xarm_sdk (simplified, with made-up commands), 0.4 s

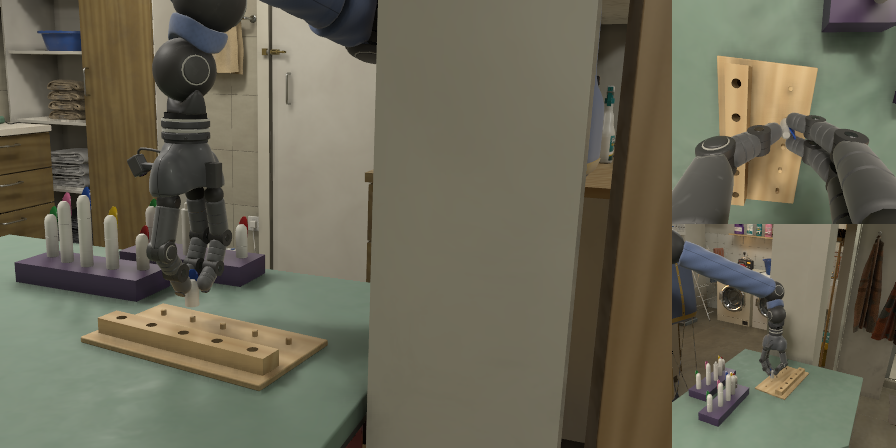R 894 -62 70, 1 0 -100, -99 -11 -1, 4, tips 0 -14 176, 15 12 178, -15 13 178. Camera 1543 561 341, -83 -51 -22, -53 85 2
arm.set_servo_cartesian([893.6, -61.7, 70.4, -179.3, -0.2, -83.8])
arm.set_gripper_position(20)
arm.move_thumb(0.0, -13.7, 176.0)
arm.move_index(15.2, 11.8, 177.8)
arm.move_middle(-15.2, 13.1, 177.7)

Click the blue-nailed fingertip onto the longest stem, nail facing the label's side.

arm.set_servo_cartesian([861.6, -92.3, 144.3, -179.4, 0.0, -88.3])
arm.set_gripper_position(0)
arm.move_thumb(0.0, -0.7, 170.5)
arm.move_index(15.2, 1.8, 174.3)
arm.move_middle(-15.2, 3.1, 173.7)
